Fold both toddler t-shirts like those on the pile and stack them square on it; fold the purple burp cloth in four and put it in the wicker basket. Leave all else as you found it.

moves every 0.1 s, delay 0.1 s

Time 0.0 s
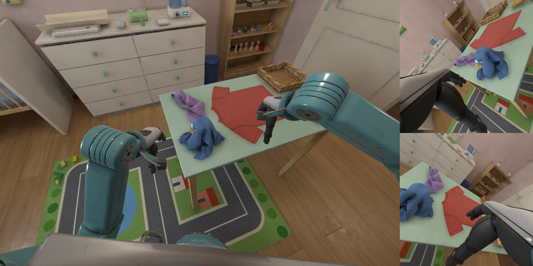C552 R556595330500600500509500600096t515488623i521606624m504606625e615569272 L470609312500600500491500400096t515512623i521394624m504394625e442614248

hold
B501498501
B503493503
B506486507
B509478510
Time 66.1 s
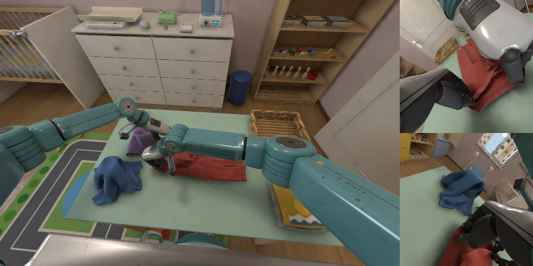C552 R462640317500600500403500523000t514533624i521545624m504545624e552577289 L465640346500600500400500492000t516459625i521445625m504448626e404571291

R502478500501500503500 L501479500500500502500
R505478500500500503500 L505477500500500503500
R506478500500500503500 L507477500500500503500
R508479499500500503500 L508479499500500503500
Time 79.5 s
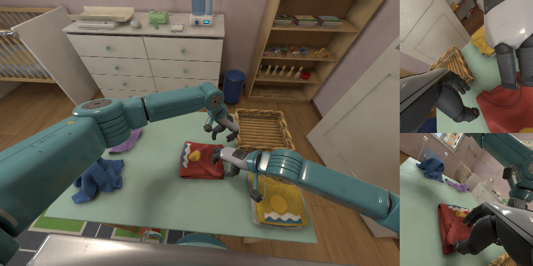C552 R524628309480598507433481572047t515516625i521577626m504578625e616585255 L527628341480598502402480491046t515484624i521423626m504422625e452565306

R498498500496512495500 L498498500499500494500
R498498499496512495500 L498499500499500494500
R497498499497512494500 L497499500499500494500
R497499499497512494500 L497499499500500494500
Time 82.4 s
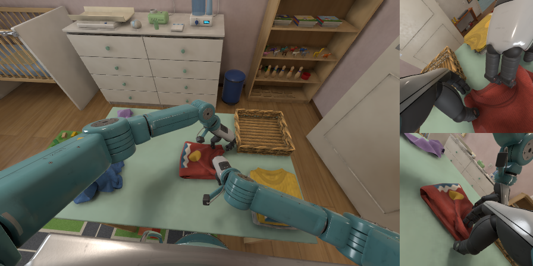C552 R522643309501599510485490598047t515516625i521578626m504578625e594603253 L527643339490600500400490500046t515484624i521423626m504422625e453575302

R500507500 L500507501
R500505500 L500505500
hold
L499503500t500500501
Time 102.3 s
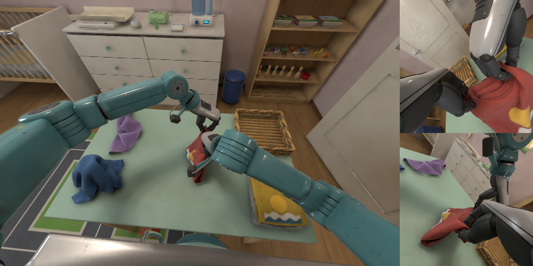C552 R512613312500600499478501598001t516540625i520559624m503554626e580598270 L512613340500600500400500491001t516469624i524452625m503453626e427566304

R504484495500490500500 L494483496500492500500
R505484495500489501500 L495484495499492500500e489489500
R507484495500489500500 L495485494499491500500
R507485495500489500500 L496486493500491500500
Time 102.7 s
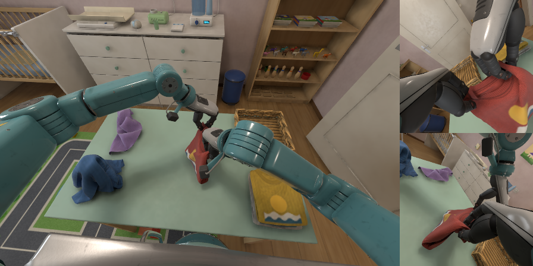C552 R514606310500600500464500593001t516540625i520559624m503554626e584595272 L510606338501600499402501479001t516469624i524452625m503453626e422562304

R508487495499489500500 L496487492500492500500t502477492
R509488495499489500500 L497488492500492500500
R509490496500489500500 L497489492500491500500
R508492498500489500500 L498492492500491500500
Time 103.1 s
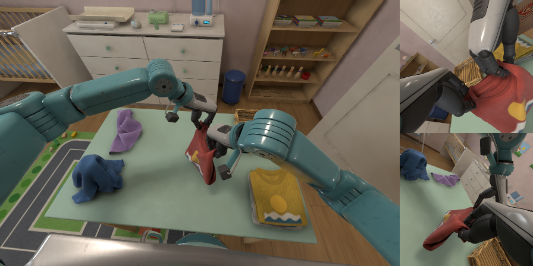C552 R518600308500600500449500586001t516540625i520559624m503554626e589592273 L508601334501600500406501466001t515469624i524452625m503453626e418560303

R507494499500490500500 L499494492500490500500
R507495499500490500500 L499495493499490500500
R508495499500489500500 L499495492499490500500
R508495499499489500500 L500495492500489500500
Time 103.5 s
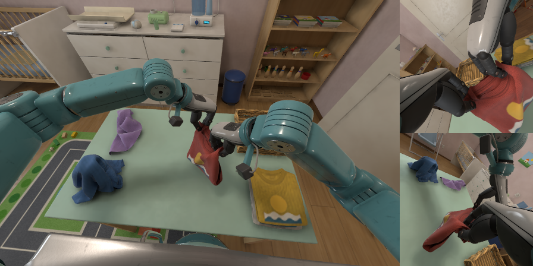C552 R521598307500600500436500577001t516540625i520559624m503554626e595589273 L508598331501600499412501453001t515469624i524452625m503453626e416559303

R508495500499490500500 L500495491500489501500
R508496500500490500500 L500496491500489500500
R508496499500490500500 L500496492500489500500
R508496499500490500500 L500496491500489500500
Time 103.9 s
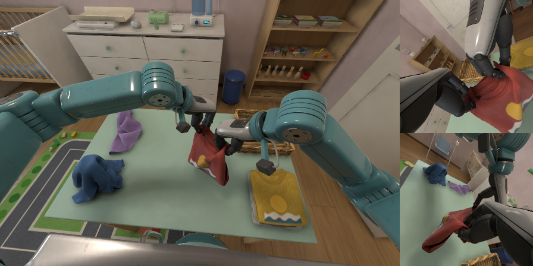C552 R524596307500600500425500566001t517540625i520559624m503554626e600587272 L508596328501600500421501439001t515469624i524452625m503453626e416559303

R508496500500489500500 L501496491500490500500
R508496500500489500500 L501496491500490500500
R508496500500490500500 L501496491500489501500
R508497500500490500500 L501497491500489501500e508497504
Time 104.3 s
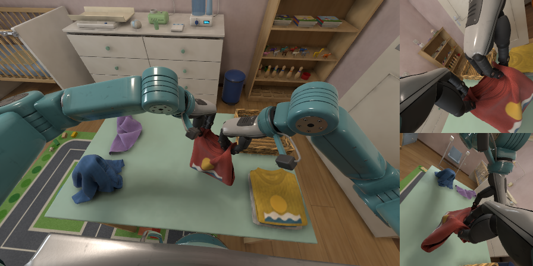C552 R528594307500600500415500553001t517540625i520559624m503554626e604584271 L508594324501600500432501427001t514468624i524452625m503453626e418559303

R508497499500489500500 L502497490500489500500
R509497500500489500500 L502497490500489500500
R509497500500490500500 L502497490500489500500i495514494
R509498500499490500500 L502498490500489500500
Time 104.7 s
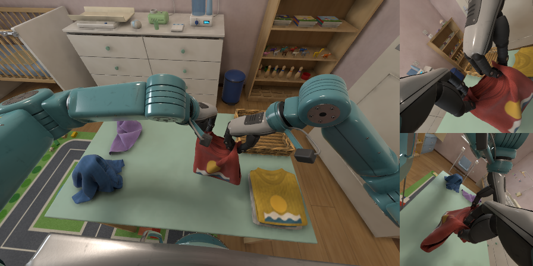C552 R531593307500600500408500538001t517541625i520559624m503554626e607582270 L508593320501600500445500417001t514468624i524452625m503453626e422559305

R509498500499490500500 L502498490500489500500
R509498500500489500500 L503498489500490500500
R509499500500489500500 L504498489500490501500t504476492
R509499500500490500500 L504499489500489501500
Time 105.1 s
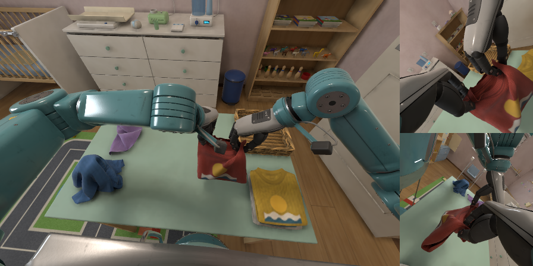C552 R535592307500600500403500523001t517541625i520559624m503554626e610580270 L510592315501600500459501409001t513469624i522453624m503453626e427560306

R509499501500490500500 L504499489500489500500e517494505
R508499501500491499500 L504500489500490500500e515490506
R507499500500492500500 L503499492500492500500e515491504
R506500500500494500500 L503499494500494500500e511493503
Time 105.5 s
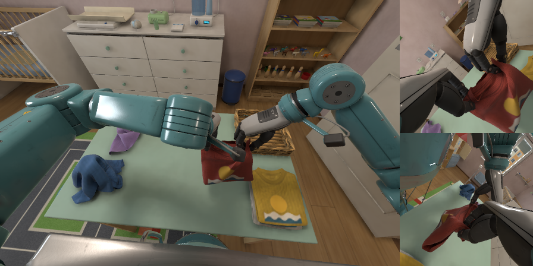C552 R539591307500600500400500509001t518541625i520559624m503554626e611578270 L511592310501600501473501404001t513469624i522453624m503453626e435558308

R504501500500496500500 L502500495499496500500e508493502
R502500500 L501500497499497501500e504495502
R501500500500499499500
L500500500500500500500
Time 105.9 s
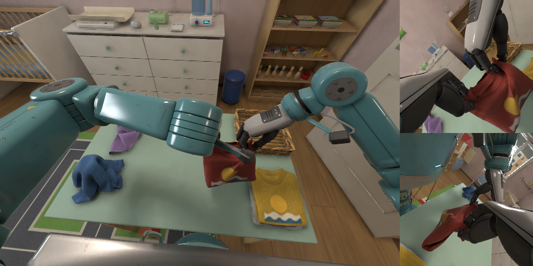C552 R540591307500600500400500504001t518541625i520559624m503554626e612578269 L512591309500600500479500402001t513469624i522453624m503453626e439555309

R500500500500500500500
hold
hold
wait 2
B497493500
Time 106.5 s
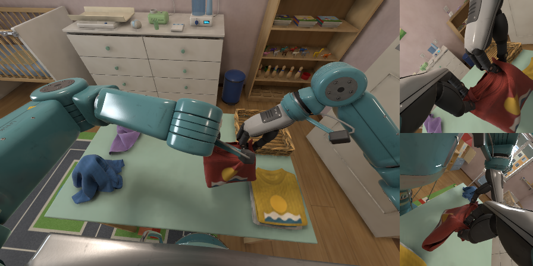C552 R540591307500600500400500504001t518541625i520559624m503553626e611578270 L512591309501600500479500402001t513469624i522453624m503453626e439555309

B491482500
B485469500
B480458500
B476451500
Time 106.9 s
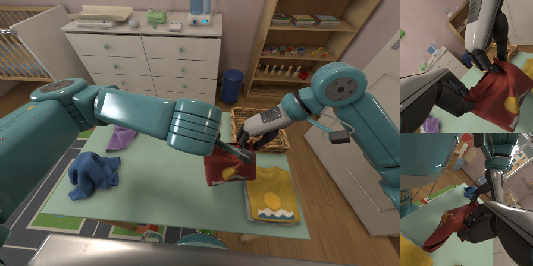C552 R540591307501600500400501504001t518541625i520559624m503553626e612578269 L512591309501600500479500402001t513469624i522453624m503453626e439555309

B474448500
B475449500
R500500500 B477452500
B480459500
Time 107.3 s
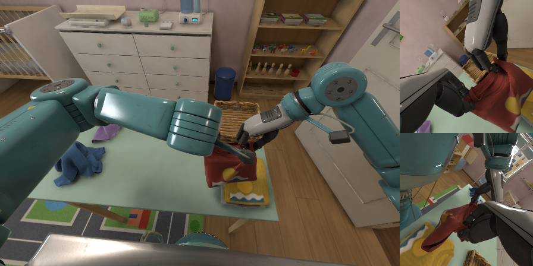C552 R540591307500600500400500504001t518541625i520559624m503553626e611578270 L512591309500600500479500402001t513469624i522453624m503453626e438555310

B485469500
B491481500
hold
hold
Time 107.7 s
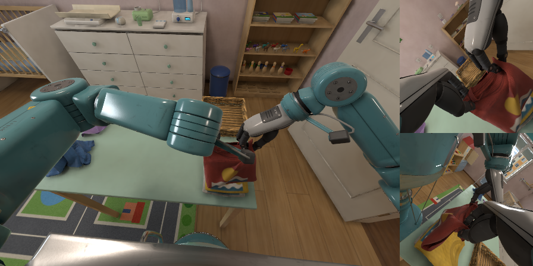C552 R540592307500600500400500504001t518541625i520559624m503553626e611578270 L512591309500600500479500402001t513469624i522453624m503453626e438555310

hold
hold
hold
hold
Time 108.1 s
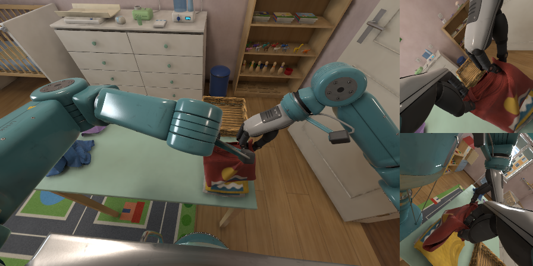C552 R540591307500600500400500504001t518541625i520559624m503553626e612578270 L512591309501600500479500402001t513469624i522453624m503453626e439555309

hold
hold
hold
hold
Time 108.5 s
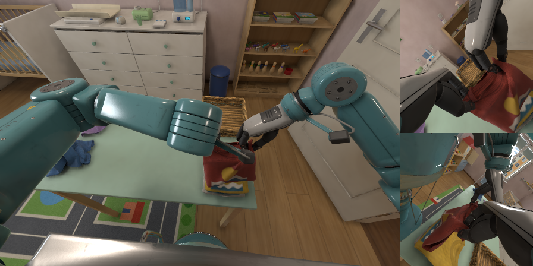C552 R540592307500600500400500504001t518541625i520559624m503553626e611578270 L512591309501600500479500402001t513469624i522453624m503453626e439555309

hold
hold
hold
hold
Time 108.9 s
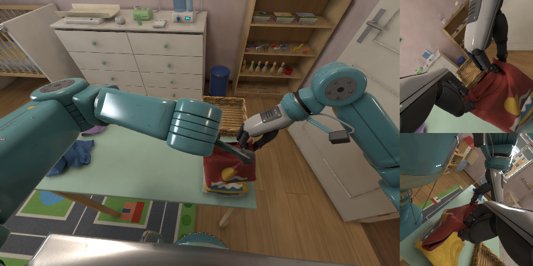C552 R540591307500600500400500504001t518541625i520559624m503553626e611578270 L512591309501600500479500402001t513469624i522453624m503453626e439555309

hold
hold
hold
hold
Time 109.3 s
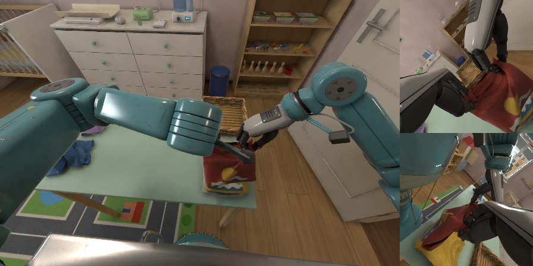C552 R540592307500600500400500504001t518541625i520559624m503553626e611578270 L512591309501600500479500402001t513469624i522453624m503453626e439555309

hold
R500502500500499500500 L500502500500499500500
R501505499 L501504499500498500500e502495501
R501508498500498500500 L501508499500497500500e504494501
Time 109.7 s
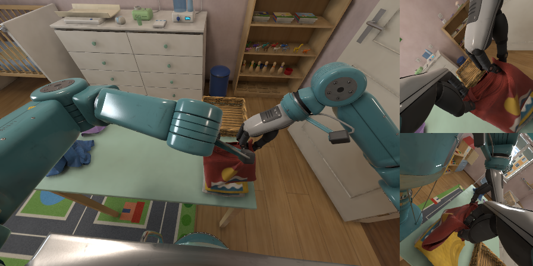C552 R540592307500600500400500503001t518541625i520559624m503553626e611578270 L512592309501600500480500402001t513469624i522453624m503453626e439556309

R501510498500496500500 L501510499500497500500e504495501
R502512498500495500500 L501512499500496500500e505496501
R502513498500495500500 L502513498500495500500e507493502
R502514498500495500500 L502514498500494500500e509491502
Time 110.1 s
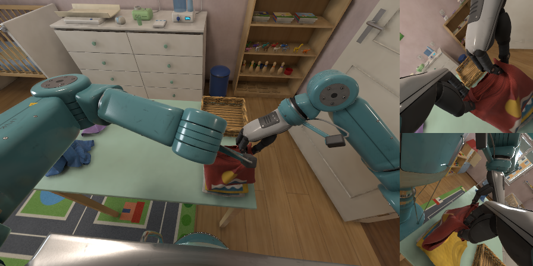C552 R541596306500600500400500498001t518541625i520559624m503553626e612580268 L513596308500600500484500401001t513469624i522453624m503453626e440553310

R502514498500495500500 L502514498500494501500e509492502
R502513498500496500500 L501513499500495501500e508498500
R502511498500496500500 L501511499500496500500e505504499
R501508498 L501508498500497500500e505506499
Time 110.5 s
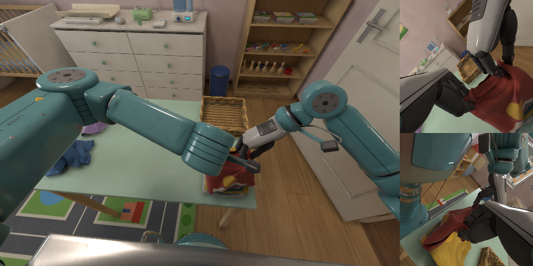C552 R541602305500600500400500492001t518541625i520559624m503553626e612582266 L513602308500600500493500400001t513469624i522454624m503453626e444551310

R501505499500498500500 L501506499500498500500e503504500
R501503499
R500501500
hold
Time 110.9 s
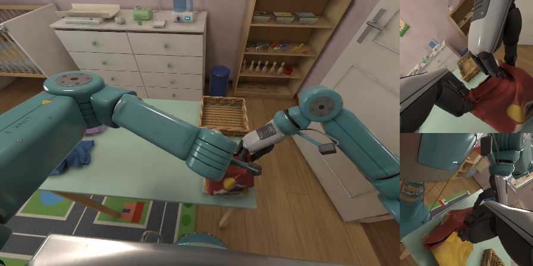C552 R542604305500600500401500488001t518541625i520559624m503553626e612582265 L514604307500600500496500400001t513469624i522454624m503453626e446552310

hold
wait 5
R497500498 L497501500
R494501497500501500500 L494501499
R492503497500502500500 L491503499500501500500
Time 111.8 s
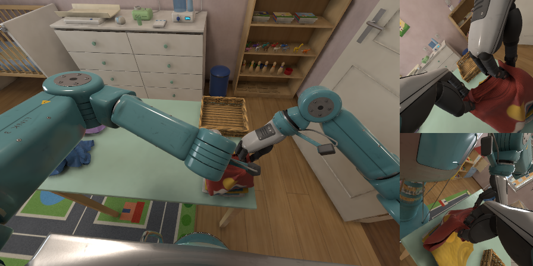C552 R541605304500600500401500489001t518541625i520559624m503553626e612583265 L513605307500600500496500400001t513469624i522454624m503453626e445552310

R491505497500502500500 L490505499
R493508499 L493508500500501500500
R495511502500501500500 L496511502
R498513505 L498513505
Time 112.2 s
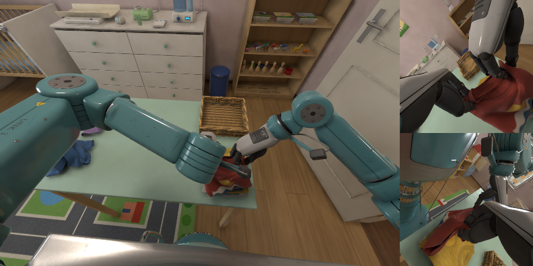C552 R538607304500600500400500491001t518541625i520559624m503553626e610584265 L510607307500600500494500400001t513469624i522454624m503453626e442553310

R500514507 L499514508
R501513509 L501512509500499500500
R502511511 L502511510
R503509512500499500500 L503510511500499500500
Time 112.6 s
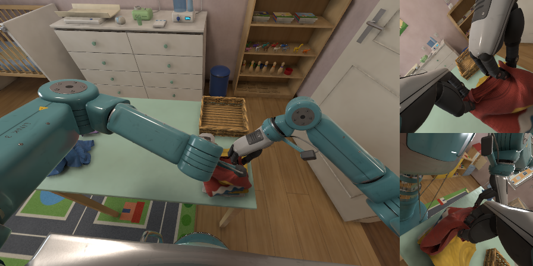C552 R538613307500600500400500492001t518541625i520559624m503553626e609586264 L510613310500600500495500400001t513469624i522454624m503453626e440556309

R503509513 L503509513
R504509513 L503508513500498500500
R504509513 L503509513e502500500
R504509513500499500500 L504510512
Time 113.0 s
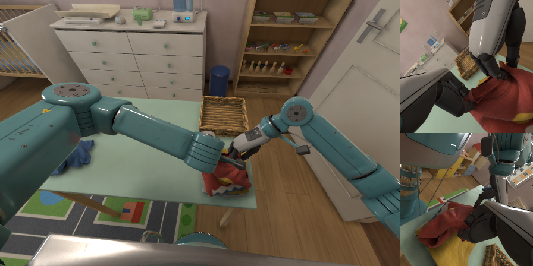C552 R539617312500600500400500491001t518541625i520559624m503553626e607586266 L511617316499600500497500400001t513469624i522454624m503453626e440558309

R504510512 L504510511500499499500
R503511511 L503510510
R503511511501499499500 L503510510
R504511511 L503511510
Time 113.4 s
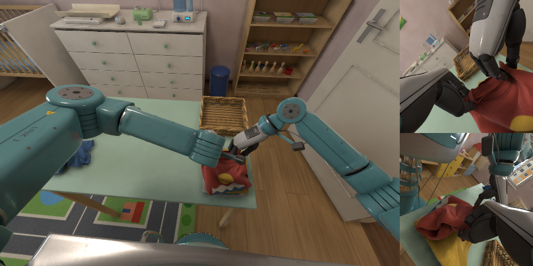C552 R540622318500600499401500489001t518541625i520559624m503553626e605587267 L513621321500600500499500400001t513469624i522454624m503453626e441559309

R504511511 L504512509501499500500
R503511510 L503512509
R503512509 L503512509
R503512509500499500500 L503512510
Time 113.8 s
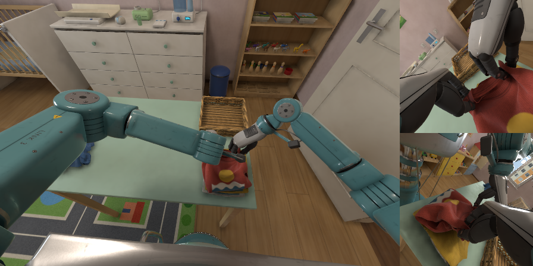C552 R542626322500600500401500489001t518541625i520559624m503553626e603587269 L514627325500600500499500400001t513469624i522454624m503453626e443561308

R503512509 L503512509500500500500
R503511508 L503511507e505502499
R503510506 L502510506
R502508504 L501507505
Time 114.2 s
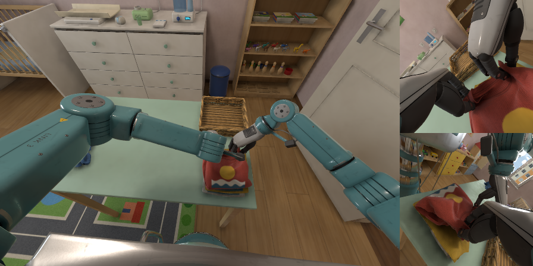C552 R543632326500600500401500488001t518541625i520559624m503553626e601587271 L516632328500600500499500400001t513469624i522454624m503453626e445564307

R501506503 L501506503
R501503502
hold
hold
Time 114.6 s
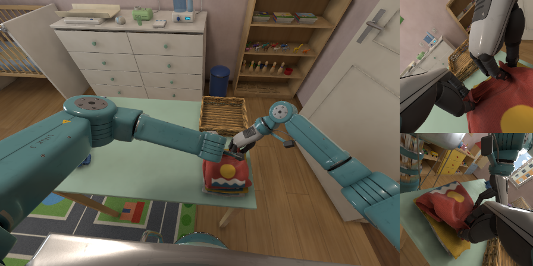C552 R544634327500600500401500488001t518541625i520559624m503553626e600588271 L516634329500600500499500400001t513469624i522454624m503452626e445564307

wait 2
R501500501 L500501501
R501501502 L500501502
R501501503 L500501504
R501501504 L501502505
R502502505 L501502505
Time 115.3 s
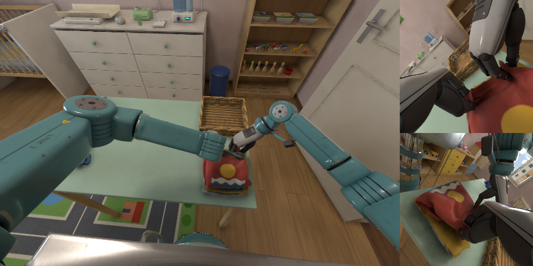C552 R544634328500600500401500488001t518541625i520559624m503553626e599587271 L516634330500600500499500400001t513469624i522454624m503452626e445564307

R502502506 L500502505
R502502505 L500502505
R502502504 L500502505
R501502504 L500502504
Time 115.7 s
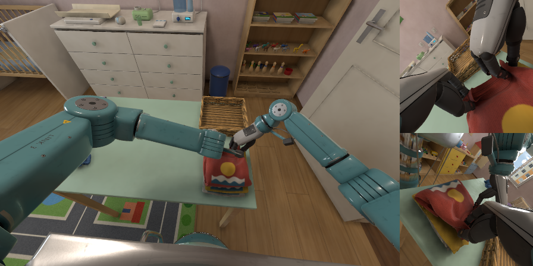C552 R545634330500600500401500488001t518541625i520559624m503553626e598587273 L516634332500600500499500400001t513469624i522454624m503452626e446565307

R501501503 L500502503
hold
Li497513494
hold
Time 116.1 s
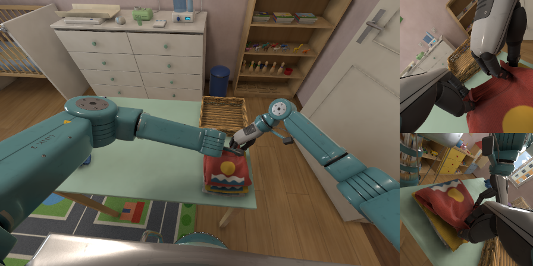C552 R545635331500600500401500488001t518541625i520559624m503553626e598587273 L516635333500600500499500400001t513469624i522454624m503452626e446565307

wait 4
R500500499 L499501499
R500500497 L499501498
R500500496 L499501497
R499500496 L499501496
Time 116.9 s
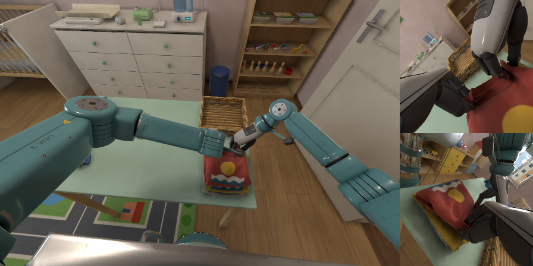C552 R545635330500600500401500488001t518541625i520559624m503553626e598587273 L516634333500600500499500400001t513469624i523454624m503452626e446565307

R499500497 L498500496
R499500497 L498500496
L499501497
R500500499
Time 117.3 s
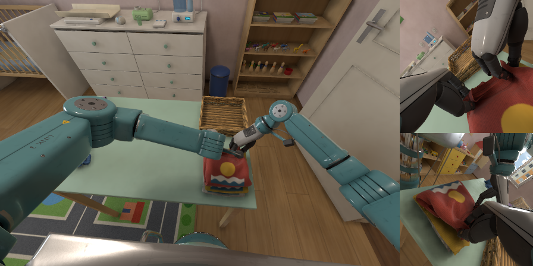C552 R545634328500600500401500488001t518541625i520559624m503553626e599587272 L516634331500600500499500400001t513469624i523454624m503452626e445565307

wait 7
R502500500t499518492i500491497m501494497 L500501500t504478493i496510495m501506496
R503499500t498504497i500500499m501504499 L500500501t503491497i498497500m501494499
R503499500t497486500i501511501m501517500 L500500502t502506500i498480502m500476502
R503499500t497478500i501515501m500521500 L500500502t501513500i497473502m500476500
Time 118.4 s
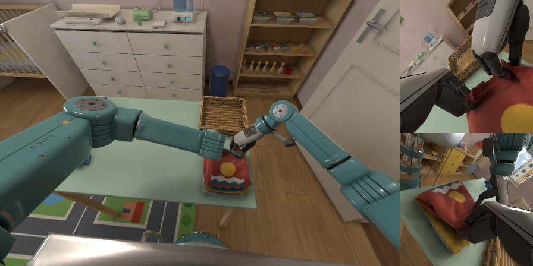C552 R545634328500600500401500488001t518541624i520560624m504554625e599587272 L516634331500600500500500400001t514468624i525454624m503450626e445565307

R502499500t498476500i501515501 L500499502t501517501i498476500m501481499
R502499500t499487500i500508500 L500499502t500514500i498485499m501491498
R502499500i500502500m500503500 L500499502t501510500i499494499
R502499500 L500499503
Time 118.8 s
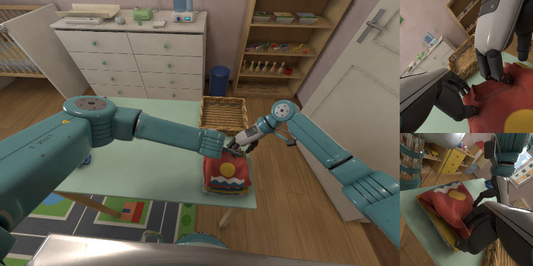C552 R546634328500600500401500488041t515519624i521576625m504574625e600587271 L516634332500600500499500400040t515481624i522426626m504426625e445565307

R502499500t500501500
R502499500 L500500502t500501500
R502499500 L500499502t500499500
R503500500 L500499503t500498500
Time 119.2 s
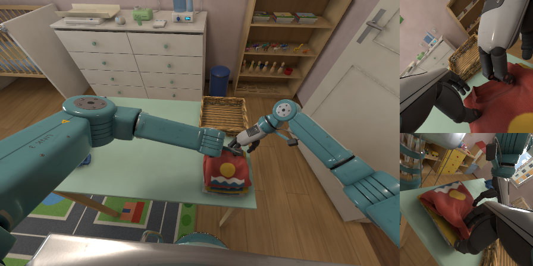C552 R547633328500600500401500488042t515518624i521575625m504575626e600587271 L516634333500600500499500400047t516487624i521424625m504425625e445564307

R503500501 L500499503t500496500
R502500500 Lt499496500
R501499500 L500500501
hold
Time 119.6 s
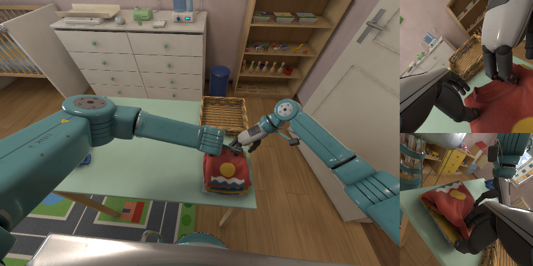C552 R548633328500600500401500488042t515519624i521575625m504575626e601587271 L516633334500600500499500400044t515484624i521424625m504425625e445564307

hold
Lt500499500
hold
R500498500 L500498500e501496502
R500496500 L500495500
R501493500 L500492501
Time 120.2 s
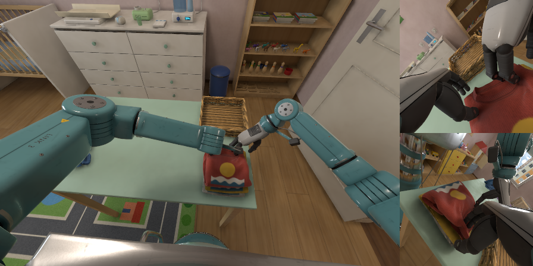C552 R548633328500600500401500488042t515519624i521575625m504575626e601586271 L516633334500600500499500400042t515482624i521424625m504425625e445563307

R501491500 L500491501
R500489500 L500489500
R500487500 L499487500
R501486500 L499486501
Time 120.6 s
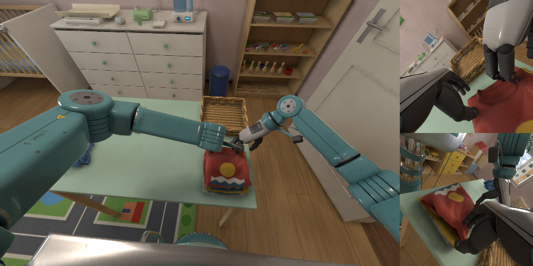C552 R549629328500600500401500488042t515519624i521575625m504575626e602585272 L516629334500600500499500400042t515482624i521424625m504425625e445561308

R501486500 L499486501
R500487500 L500488500
R500489500 L500490501
R500493500 L500492501
